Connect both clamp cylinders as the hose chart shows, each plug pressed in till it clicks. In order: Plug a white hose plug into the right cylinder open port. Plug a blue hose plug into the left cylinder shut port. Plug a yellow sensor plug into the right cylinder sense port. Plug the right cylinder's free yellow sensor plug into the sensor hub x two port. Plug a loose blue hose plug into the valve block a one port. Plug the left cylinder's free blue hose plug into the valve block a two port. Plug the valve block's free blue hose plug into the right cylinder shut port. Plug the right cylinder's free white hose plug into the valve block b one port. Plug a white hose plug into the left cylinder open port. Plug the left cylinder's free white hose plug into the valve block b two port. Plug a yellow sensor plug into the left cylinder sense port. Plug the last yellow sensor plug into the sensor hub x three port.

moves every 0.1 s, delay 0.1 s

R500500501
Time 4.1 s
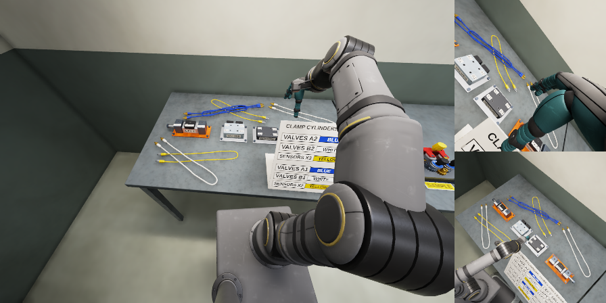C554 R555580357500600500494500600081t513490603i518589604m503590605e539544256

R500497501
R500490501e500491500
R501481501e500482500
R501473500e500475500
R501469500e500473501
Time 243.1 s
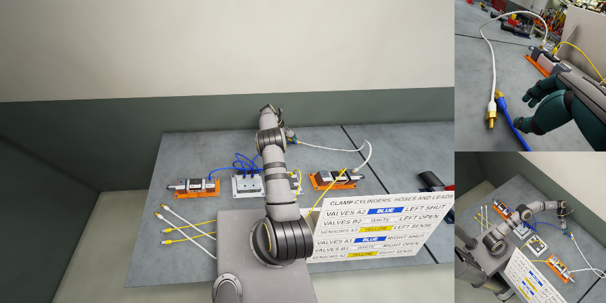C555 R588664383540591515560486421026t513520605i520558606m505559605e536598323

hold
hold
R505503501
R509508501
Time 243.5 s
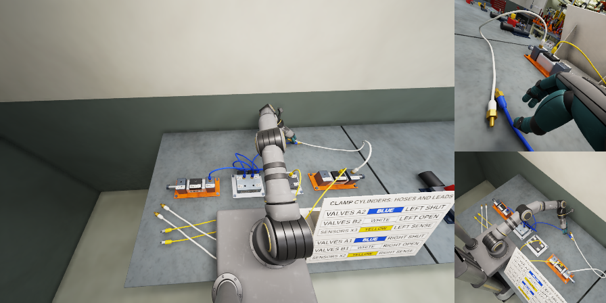C555 R587664383540590515560486421026t513520605i520558606m505559605e536598323

R514514502
R515517503
R513518502
R509517501
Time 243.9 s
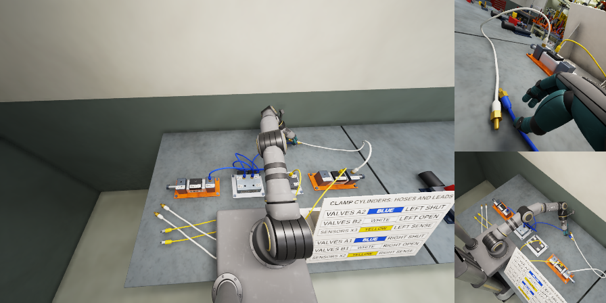C555 R591668384540591515560486421026t513520605i520558606m505559605e539602324

R504514501
R502511500
R502507497500501500500
R503503493500502501500
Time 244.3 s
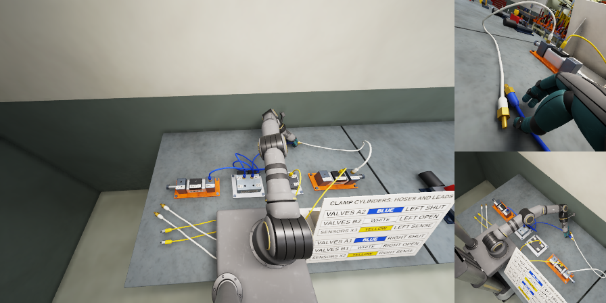C555 R593673384540591515560486421026t513520605i520558606m505559605e540607325

R504502487500504501500
R506502482499506502500t499501500
R507502476499509502500e505484497
R508501471499510503500t497501499
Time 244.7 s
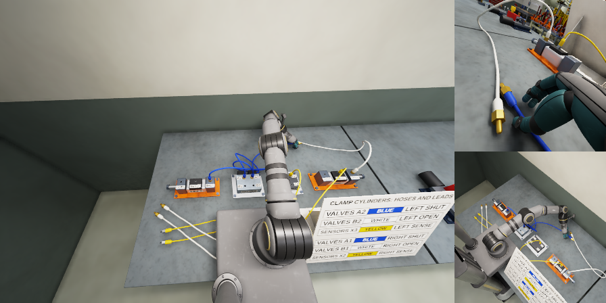C555 R594673381540591514557487419027t515519605i520558606m505559605e540604325

R509501468498511503500
R509501468498511503500t496501499
R509501470498511503500t497501500
R508501474499509503500t497501500
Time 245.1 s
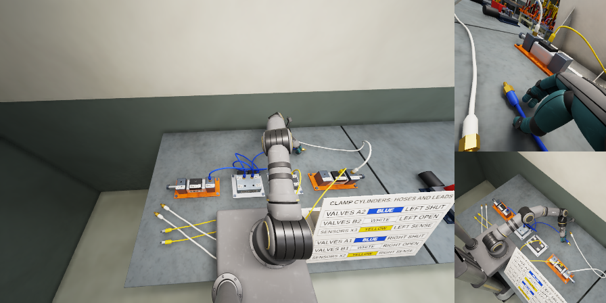C555 R596673371538592508548488413026t514520604i520558606m505559605e542598323

R506501479499507502500
R505501484499506501500
R503501490
hold
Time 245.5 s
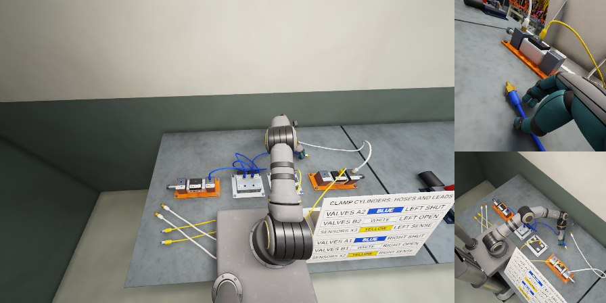C555 R598673364536593505541489409026t512520604i520558606m505559605e543594322

hold
hold
Rt498502501
hold
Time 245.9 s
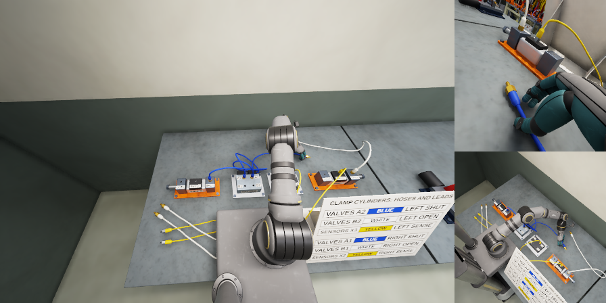C555 R599673363536593504539488409026t512520604i520558606m505559605e543594322

hold
Rt499501500
hold
Rt499501499
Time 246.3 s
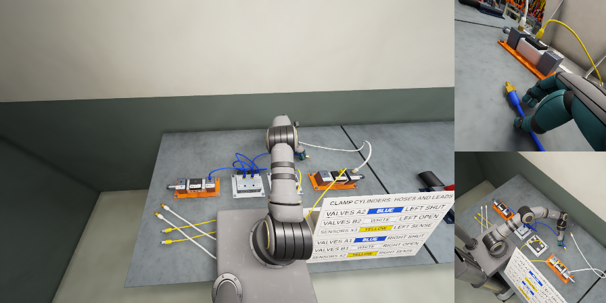C555 R599673363536593504539489409026t512520605i520558606m505559605e544593322

hold
hold
hold
hold
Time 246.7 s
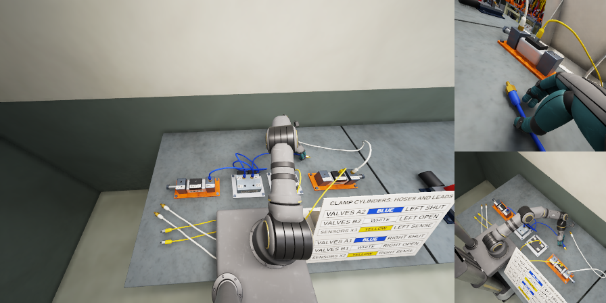C555 R599673363536593504539489409026t512520605i520558606m505559605e544594322

hold
Rt500501500
hold
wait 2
Rt499500500
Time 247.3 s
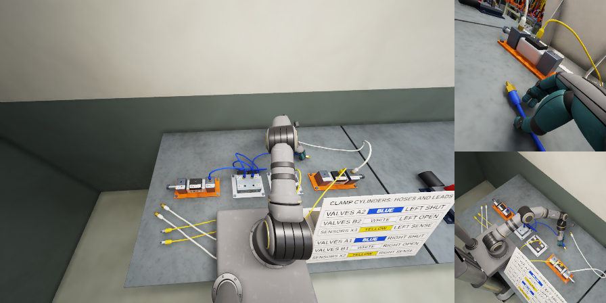C555 R599673363536593504539488409025t512520604i520558606m505559605e544594322

hold
R502501499499501501500
R504500499499503501500
R508500498499507502500
R513499498500511503500t501500500
R516500498500515504500t501500500
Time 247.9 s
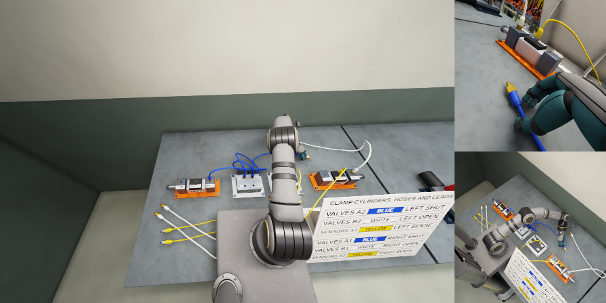C555 R600673363535594502537488408026t512520604i520558606m505559605e545595322

R519500498500517504500
R517500498500516504500
R514500498500512503500
R509501498500508503500
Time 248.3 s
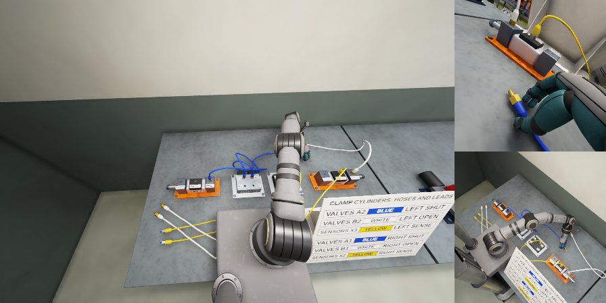C554 R603671367531595496521489403026t513520604i520558606m505559605e551600327

R505503499
R503503499500502501500
hold
hold
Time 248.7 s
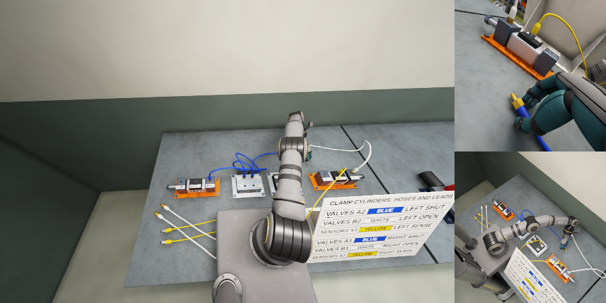C555 R607673362528596494514490401025t512520604i520558606m505559605e557606323

hold
Rt501502500i500497500m500498500
R502503499t501504500i500494500m500495500
hold
Rt501504500i500494500m500495500
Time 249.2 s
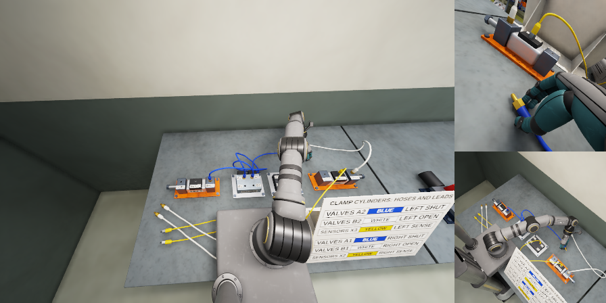C555 R607673362528596495514491401021t512522604i520555606m505556605e557607322

R502503499t500501500i500499499m500495500
Rt500499500m500495500
Ri500501500m500495500
Rm500495500
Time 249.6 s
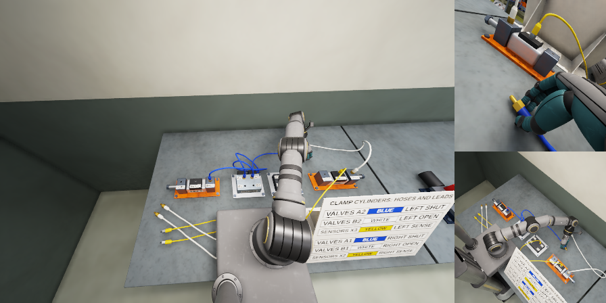C555 R608673362528596495514490401016t512522604i520553605m505550605e557607322

Ri500501500m500495500
Rm500495500
Rt501500501i500499500m500499500
Rt502510498i500495499m500497498
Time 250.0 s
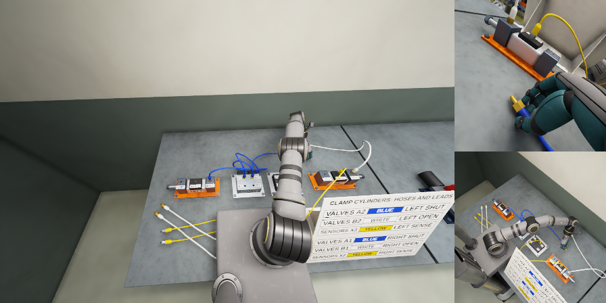C555 R608673361528596494514490401015t512522604i520554605m505546605e557607323

Rt502518495i499490498m499494496
Rt503523492i498489496m499491494
Rm499490495
Ri498490496m499489495
